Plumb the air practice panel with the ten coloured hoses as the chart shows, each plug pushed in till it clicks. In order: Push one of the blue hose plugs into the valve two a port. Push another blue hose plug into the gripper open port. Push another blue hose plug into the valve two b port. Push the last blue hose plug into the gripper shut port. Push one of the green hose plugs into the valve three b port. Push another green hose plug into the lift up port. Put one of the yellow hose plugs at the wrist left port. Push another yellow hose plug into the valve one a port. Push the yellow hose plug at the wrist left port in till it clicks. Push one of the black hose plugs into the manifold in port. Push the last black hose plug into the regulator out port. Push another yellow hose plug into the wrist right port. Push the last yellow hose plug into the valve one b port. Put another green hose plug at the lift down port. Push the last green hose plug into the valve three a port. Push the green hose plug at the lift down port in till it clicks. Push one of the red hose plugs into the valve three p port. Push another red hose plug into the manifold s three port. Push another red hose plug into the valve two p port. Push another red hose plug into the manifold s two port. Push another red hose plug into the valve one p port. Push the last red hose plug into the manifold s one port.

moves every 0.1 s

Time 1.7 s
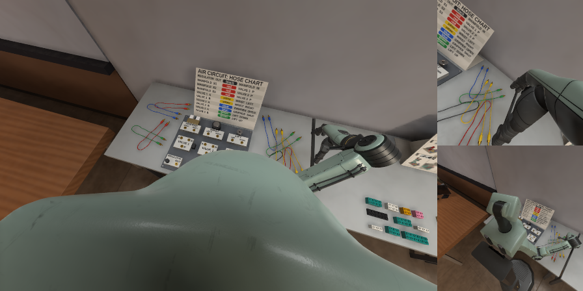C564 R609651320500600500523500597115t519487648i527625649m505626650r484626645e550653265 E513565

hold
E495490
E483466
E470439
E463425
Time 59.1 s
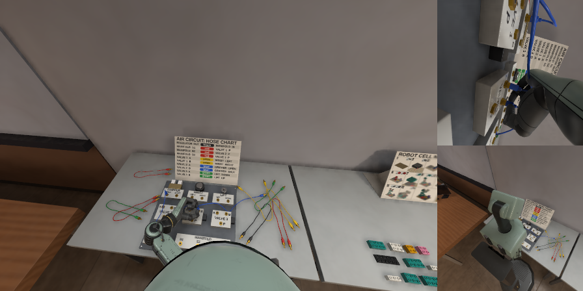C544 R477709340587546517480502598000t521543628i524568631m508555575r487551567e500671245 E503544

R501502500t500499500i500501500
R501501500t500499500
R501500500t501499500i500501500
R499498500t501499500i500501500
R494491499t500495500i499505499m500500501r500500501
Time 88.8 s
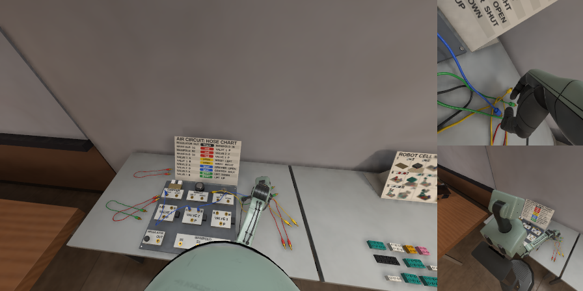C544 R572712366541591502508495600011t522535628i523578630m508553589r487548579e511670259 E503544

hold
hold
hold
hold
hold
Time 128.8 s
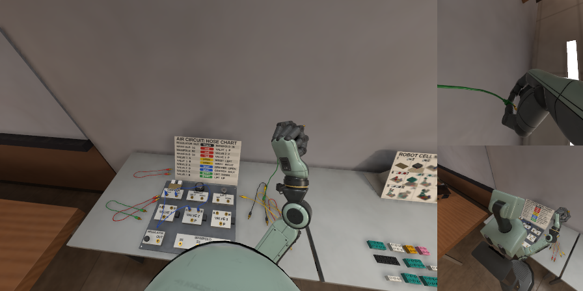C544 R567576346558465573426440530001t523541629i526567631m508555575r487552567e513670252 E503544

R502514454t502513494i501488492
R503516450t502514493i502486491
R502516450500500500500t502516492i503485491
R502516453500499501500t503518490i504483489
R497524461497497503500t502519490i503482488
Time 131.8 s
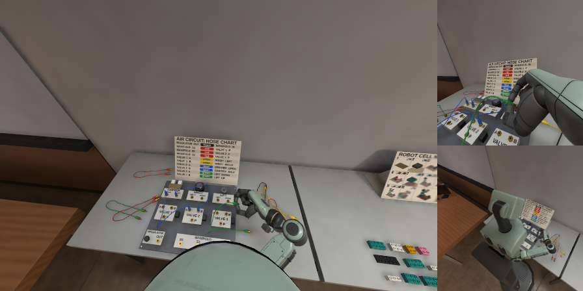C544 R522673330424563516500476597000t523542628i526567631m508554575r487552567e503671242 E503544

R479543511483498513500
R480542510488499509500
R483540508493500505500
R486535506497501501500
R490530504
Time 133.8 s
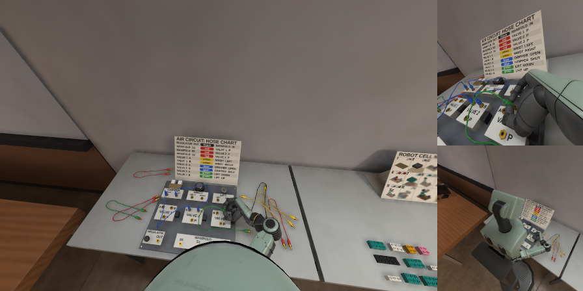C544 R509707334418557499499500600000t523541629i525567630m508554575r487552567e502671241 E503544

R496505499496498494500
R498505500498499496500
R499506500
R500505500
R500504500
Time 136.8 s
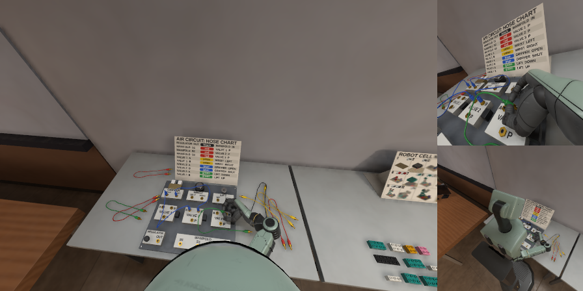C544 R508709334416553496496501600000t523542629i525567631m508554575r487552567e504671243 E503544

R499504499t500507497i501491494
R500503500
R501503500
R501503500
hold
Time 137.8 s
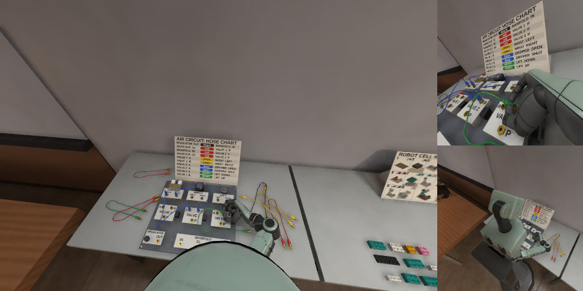C544 R508711334416554496496501600000t522542629i525567631m508554575r487552567e504671243 E503544

Rt500505498i502493495
Rt500503499i501494496
R502499500i501495497
R504499500t500502499
R505500500t500503499i501496498m500500501r500499501
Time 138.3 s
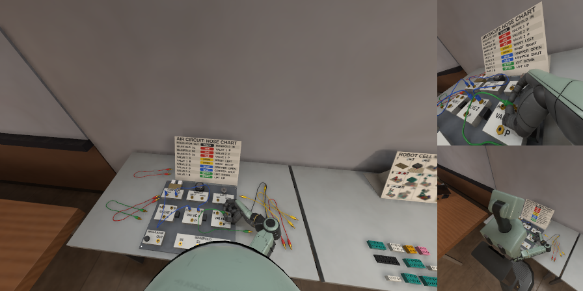C544 R509710334416554496496501600001t522541629i525567630m508554575r487552567e504671243 E503544

R505500500m500500502
R505500500
R505501501t500504498
R505502501i501495497m500500499
R505501500t500505498i501494496r500500499
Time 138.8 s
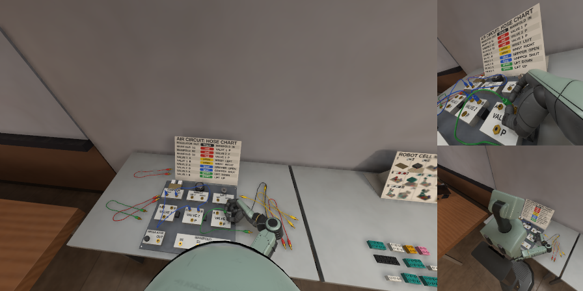C544 R512710335416554496496501600001t523540629i525568631m508554577r487551568e506671245 E503544

R504501500
R503502500
R502503500t499505498
Rt499504499i500496498
R500502500
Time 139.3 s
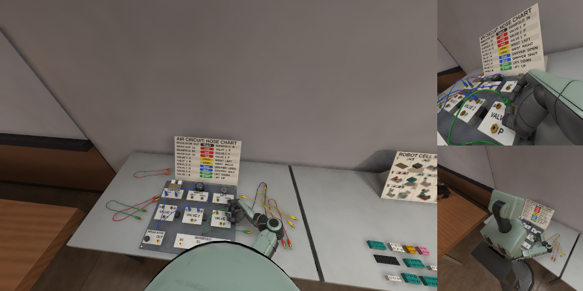C544 R513711335416554496496501600001t522540629i525567630m508554576r487551567e506671245 E503544

Rt500505498i501495498
Rt500506497i501495497
hold
hold
R502502500t500508497i501493497r500500501
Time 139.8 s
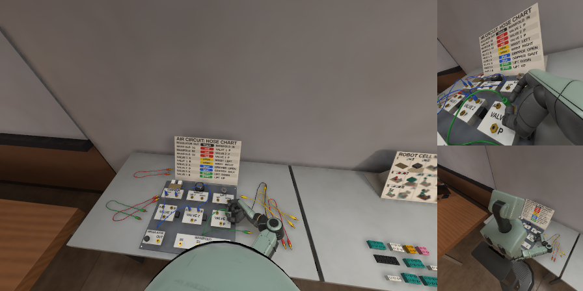C544 R513711335416554496496501600001t522540629i525567630m508554576r487551567e506671246 E503544

R504504501m500500501
Rt500503499i500498499
Rt500499500i500501500m500500499r500500499
Ri500502500m500500499r500500499
Rt500498500
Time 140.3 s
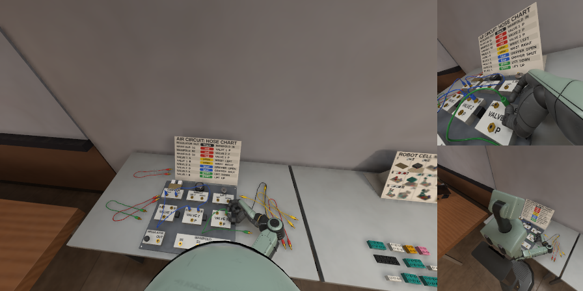C544 R514712335416554496496501600001t522540629i525567630m508554576r487551568e507671246 E503544

Rt500497500i499505501m500499504r500499503
Rt500496499i499507500m500499507r500498507
Rt500498499i499506500m500500507r500497508
Rm500500507r500498508
Rt500501500m500500507
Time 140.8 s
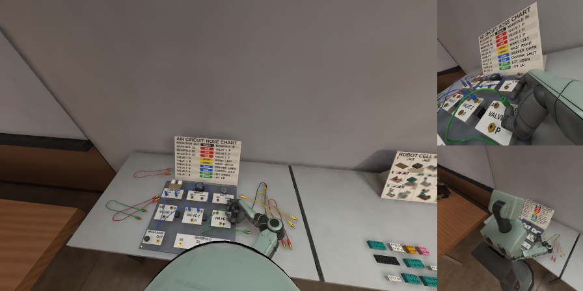C544 R514712335416554496496501600008t522537628i524575630m508553585r487548577e507671246 E503544

Rm500500503r500500504
Rm500500503
R499499500m500500502
R496496498
R492493496
R494494497
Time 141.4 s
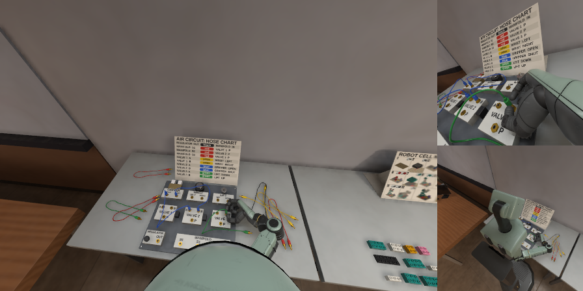C544 R512711334416554496496501600007t522538629i524575630m508552589r487548580e505671245 E503544

hold
hold
Rt500501500i500499500
Rt500504500i501495500
hold
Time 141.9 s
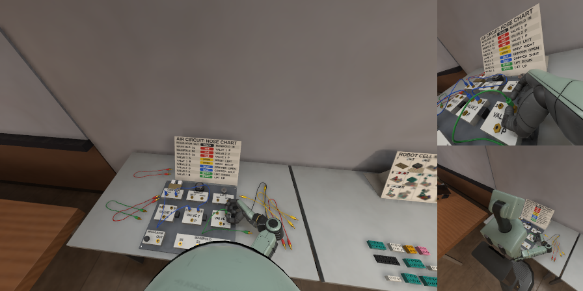C544 R511710334416554496496501600005t522539629i524574630m508552589r487548580e505671244 E503544

Ri501495500
Rt500503500i499500500
Rt501504497i501494497m500500499r500500499
Rt501511493i502488493m500500496r500500496
Rt502516490i504482489
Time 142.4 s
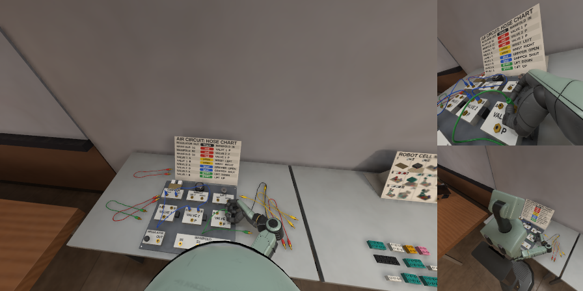C544 R512710334416554496496501600000t522542627i524570630m508552588r487548578e505671244 E503544

Rt502516492i503483490m500500496r500500496
Rt503517492i504482490m500500496r500500497
Rm500500496r500500497
Rm500500496r500500497
Rm500500496r500501497
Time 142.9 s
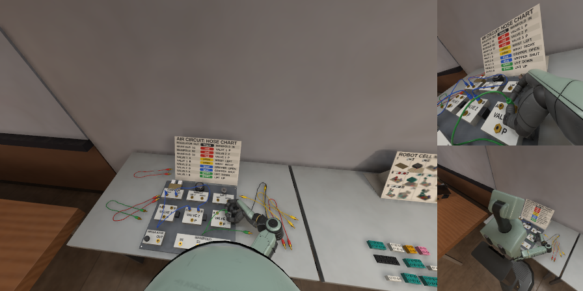C544 R511710334416554496496501600000t521543628i524569631m508553582r487548573e505671244 E503544

hold
Rm500500497r500501497
hold
Ri504482489m500501498r500501498
hold
R501504500m500501498r500502499
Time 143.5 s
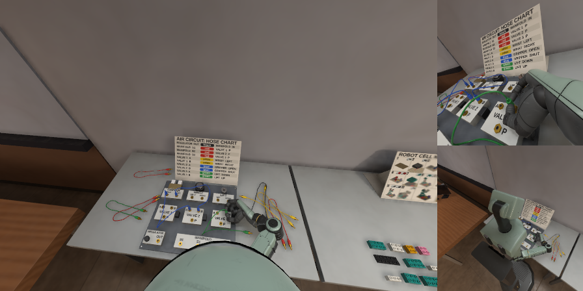C544 R511710334416554496496501600000t522543628i524569631m508553577r487550569e505671244 E503544

R500507500
R500508500
R500508499
R500509499
R500509499
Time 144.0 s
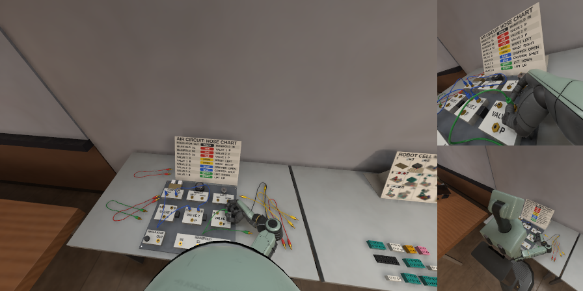C544 R512712334416554496496501600000t523542628i524569630m508554575r487551568e506671245 E503544

R500507498
hold
hold
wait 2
R499503498t500509496i502490495
R499502498t500501500i500499500
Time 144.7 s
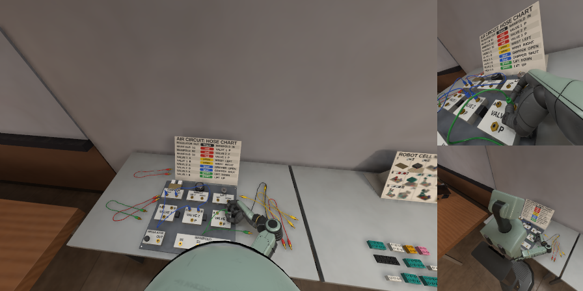C544 R512713334416554496496501600000t523542628i524569630m508554575r487551568e506671245 E503544

R499501498t500499500i500501500
R499501499
R500501499t500498500i500501500
R502499499
R507492500t500494500i499505500m500500501r500500501
R512484501i499507499m500499506r500498505
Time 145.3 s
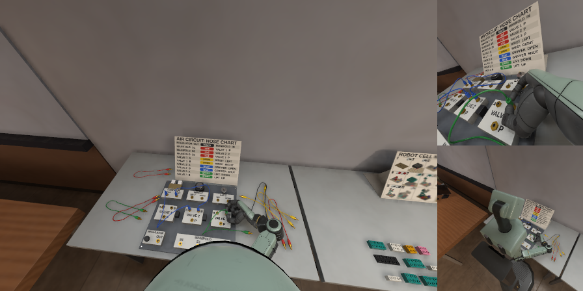C544 R513711334416554496496501600005t523539628i524573631m508554575r487552568e506671245 E503544

R516474502498500497500t499496501m500498509r500499506
R516469503496500494500i500502500m500498509r500499506
R513475506492500490500m500500507r500499506
R508484507489499487500m500501505r500498505
R505491507490499487500m500501504r500499504
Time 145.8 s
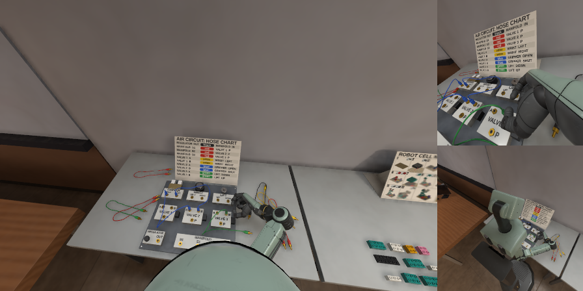C544 R521699336425565489497513599011t522535629i523578631m508552587r487549577e510671249 E503544

R505497506491500489500
R504502505493500491500
R503505504495500492500
R502506503496500494500
R501504502497500497500
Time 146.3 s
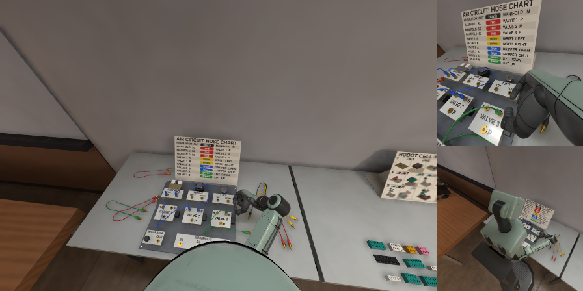C544 R523700338436574480500526596011t522535629i524578631m508553589r487549579e512670253 E503544

hold
R500500500500500499500
hold
hold
B497500500
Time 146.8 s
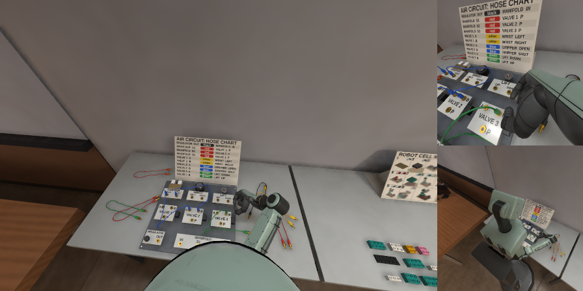C544 R523701338437575479501527596011t522535629i524578631m508553589r487549579e512670253 E503544

B486500500
B473500500
B461500500
B454500500
B451500500
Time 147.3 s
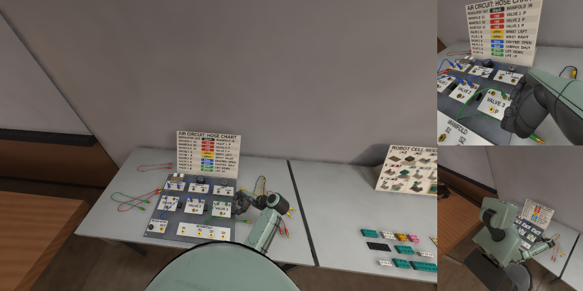C544 R523701338437575479501527596011t522535629i524578631m508553589r487549579e512670254 E503544

B453500499
B460500499
B471500500
B485500500
hold
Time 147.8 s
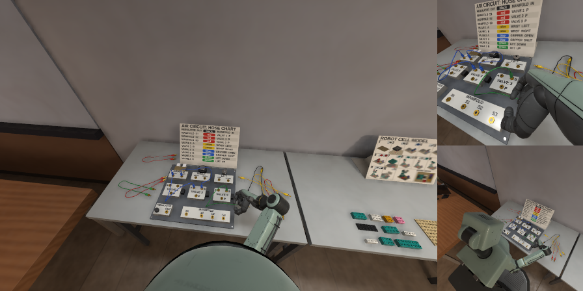C544 R523701339437575480501527596011t522535629i524578631m508553589r487549579e512670255 E503544

hold
hold
hold
hold
hold
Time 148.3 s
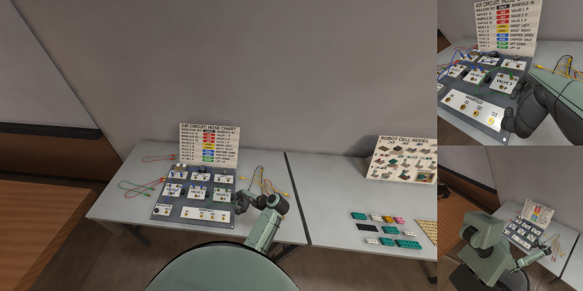C544 R523701338437575479501527596011t522535629i524578631m508553589r487549579e512670254 E503544

hold
R500501501500500499500
R501500501500501496500
R503499502501502491500
R504500504501502486500
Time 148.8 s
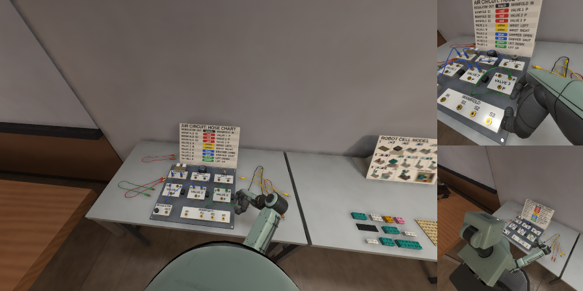C544 R524701339442579481504527596011t522535629i524578631m508553589r487549579e511670253 E503544

R504501505501503482500
R505502507502504479500
R507501508502505476500
R507501508502505474500
R507502509502505473500
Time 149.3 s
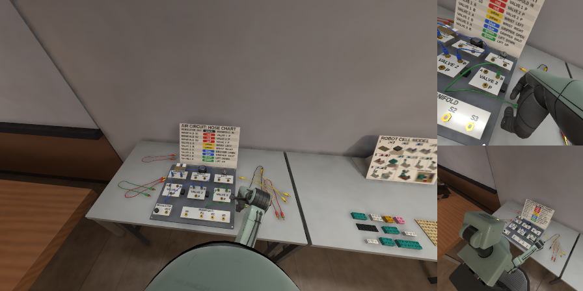C544 R529702342473595485520520596011t522535629i524578631m508553589r487549579e506671247 E503544

R507504509502504473500
R507504509502504474500
R506504508502504476500
R506504507502504479500
R505504506502503482500
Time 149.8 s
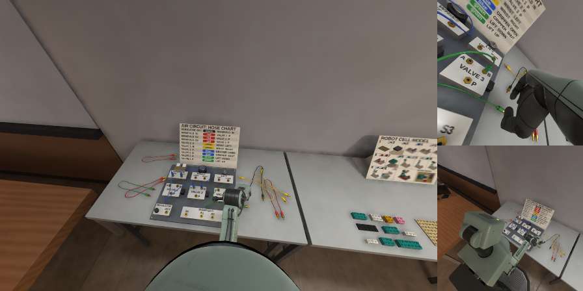C544 R535704348523597489535503594011t522535629i524578631m508553589r487549579e503671243 E503544

R504506505501502485500
R503511504501502489500
R503516503501501494500
R502515501500500497500
R501511500
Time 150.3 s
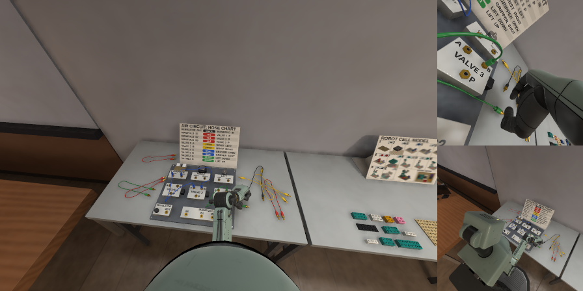C544 R538709349539591489537495593011t522535629i524578631m508553589r487549579e503671241 E503544

hold
hold
R499500500
hold
hold
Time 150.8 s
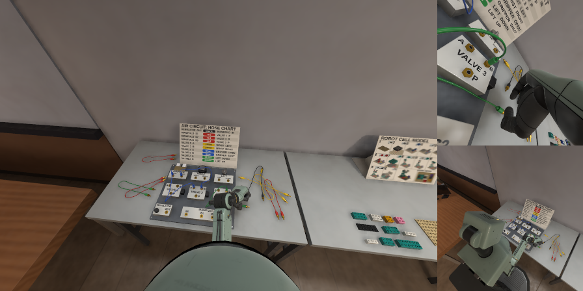C544 R538711349540591489537495593011t522535629i524578631m508553589r487549579e503671241 E503544

hold
R505507499
R510514497500499500500
R510518496
R509519497501499500500
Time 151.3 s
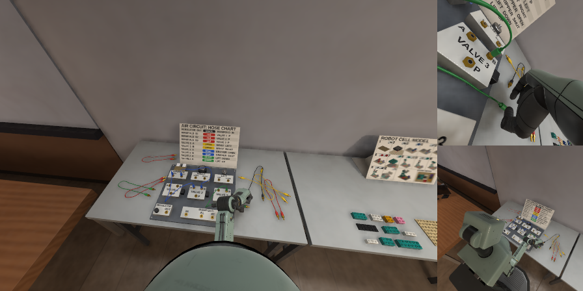C544 R541718348540591489536495593011t522535629i524578631m508553589r487549579e503671240 E503544

R506517498
R503515498
R501511499
R500508500
R500504500
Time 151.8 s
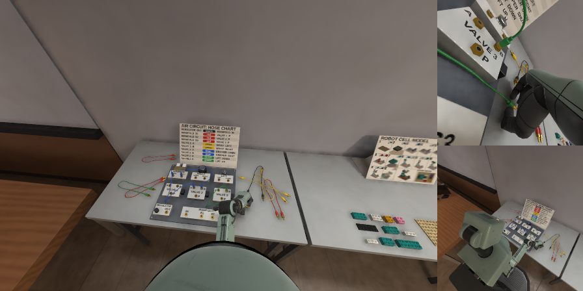C544 R543724348540591490536494593011t522536628i524578631m508553589r487549579e503671238 E503544

hold
hold
Rt500501501i500498500
Rt500504501i500495500
hold
R500503500i501495500
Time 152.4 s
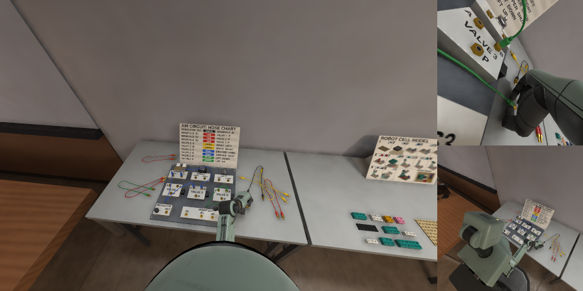C544 R543724348540591491536494593005t521539629i524574630m508553589r487549579e503671238 E503544

R500504500i501495500
R500505500t501501500
R499506499t501501500i500496500
Rt501501499i500498499
Rt502508496i502492496m500500497r500500498
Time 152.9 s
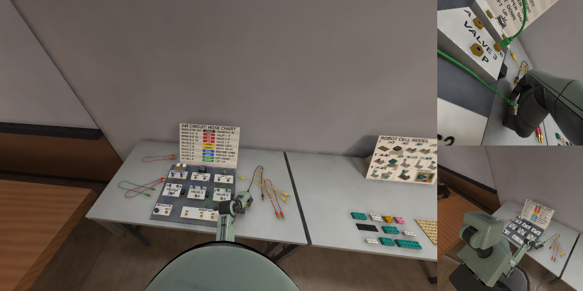C544 R543724349540591491536494593002t521540628i524570629m508553589r487549579e503671239 E503544

R499502498t503515492i503485492m500499496r500500496
R500496498t503516492i503484492
R500490499t502516492i503483491m500500496r500500497
R500485500t501513495i502486493m500500496r500500497
R500483501t501509497i501490495m500500496r500500497
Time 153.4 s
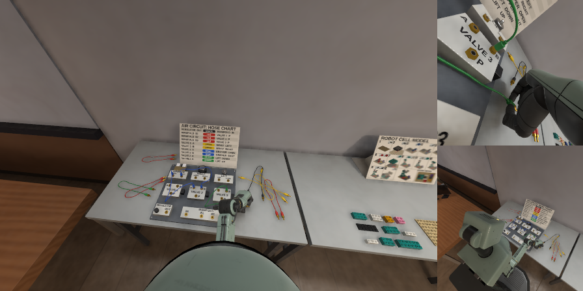C544 R543720348540591490536494593000t522542627i524569630m508552583r487549574e503671238 E503544

R500485500t501506498i501492496m500500496r500500497
R500491500m500500496r500501497
Rm500500496r500501497
hold
Rm500501498r500501497
hold
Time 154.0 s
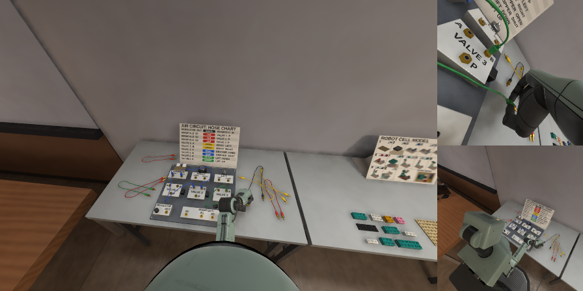C544 R543716348540591490536494593000t522542628i524569630m508552577r487550569e503671238 E503544

hold
R500489501m500501499r500501499
R499476502501501501500
R495466505505505504500t501507497i502491495
R492462510509509506500
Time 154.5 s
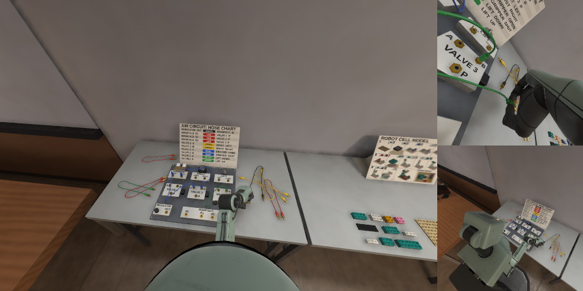C544 R541707349537593492539492592000t522542628i524569630m508554576r487551567e503671240 E503544

R488464515513513509500t501509496i502489493
R485470519516516511500t502511495i503488492
R483477521517517512500t502513494i503486491
R483483521518518513500t502515493i503484490
R483488521518518513500t502516493i502483489
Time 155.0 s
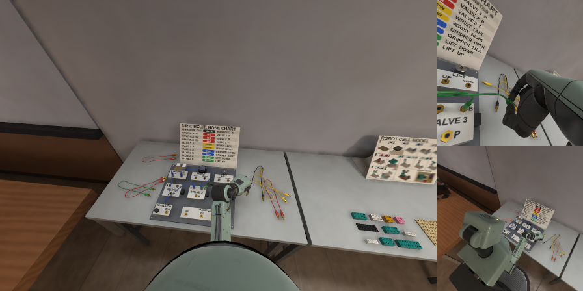C544 R532692360518597514567478571000t522542627i526569630m508554576r487551567e503671246 E503544

R482492521518517512500
R481494521519517512500t503518492i503481488
R481495520519518513500
R481495521519518513500
R481494522519517512500
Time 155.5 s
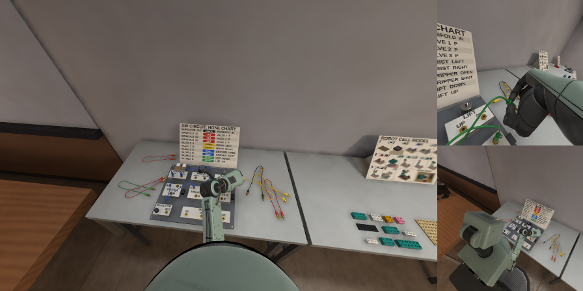C544 R522688373505589544591478535000t521543628i525569631m508554576r487551567e502671252 E503544

R480496521518517512500
R480498521518517513500
R481502521517516512500
R481506520516515511500
R482511518514514510500
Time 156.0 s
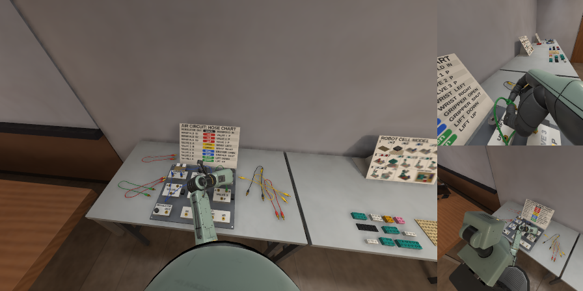C544 R512687385505573568600491502000t521543628i525569631m508554576r487551567e498669262 E503544

R485516516512512509500t504515493i503482488
R488523514509508507500t504512495i503485490
R490527510506505504500t503512495i502486493m500500499
R494527505503503502500t503515493i503485491
R498523502t503517492i504483490
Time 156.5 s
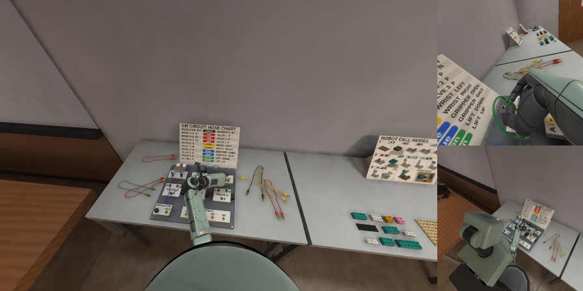C544 R505700393510560579599505484000t521543628i525568631m508554575r487551567e495667268 E503544

R499517501t503513494i502486492
R500511500t502510496i500489494r499501499
R500506500t503511495i502488493
Rt503513494i501486492
Rt502509496i501489494
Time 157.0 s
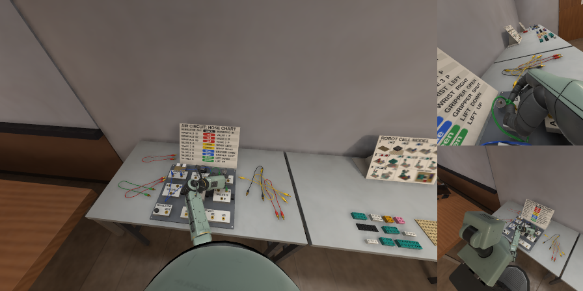C544 R505705393510560579599505484000t521543628i525568632m508554575r486552566e494667269 E503544

Rr500500501
hold
Rm500500501
hold
hold
R499502498501502502500
